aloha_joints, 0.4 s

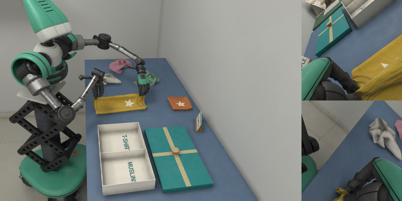R joints 51 20 -60 117 70 -91 -32, 303 63 69, 4 -12 -99, -39 91 -12, 0, tips 15 38 125, 21 53 126, 5 53 127, -13 47 122, -28 49 109. L joints 91 51 -95 80 121 -48 -54, 584 179 68, 4 -9 -99, -40 91 -10, 0, tips 16 -38 125, 22 -52 126, 7 -52 126, -13 -47 122, -28 -49 110. Torso joints 230. Base. Camera 823 -1391 990, -9 85 -52, 99 15 7
[1.582, 0.892, -1.657, 1.394, 2.118, -0.833, -0.934, 0.00, 0.016, -0.038, 0.125, 0.022, -0.052, 0.126, 0.007, -0.052, 0.126, -0.013, -0.047, 0.122, -0.028, -0.049, 0.110, 0.899, 0.340, -1.046, 2.040, 1.221, -1.582, -0.560, 0.00, 0.015, 0.038, 0.125, 0.021, 0.053, 0.126, 0.005, 0.053, 0.127, -0.013, 0.047, 0.122, -0.028, 0.049, 0.109, 0.230, 0.000, 0.000, 0.000]

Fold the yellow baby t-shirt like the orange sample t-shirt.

[1.554, 0.896, -1.583, 1.402, 2.251, -0.777, -1.025, 0.00, 0.021, -0.081, 0.100, 0.018, -0.025, 0.112, 0.005, -0.040, 0.119, -0.013, -0.047, 0.122, -0.028, -0.049, 0.110, 1.052, 0.320, -1.065, 2.056, 1.259, -1.749, -0.460, 0.00, 0.021, 0.082, 0.100, 0.019, 0.026, 0.113, 0.005, 0.039, 0.119, -0.012, 0.047, 0.122, -0.028, 0.049, 0.109, 0.231, 0.000, 0.000, 0.000]
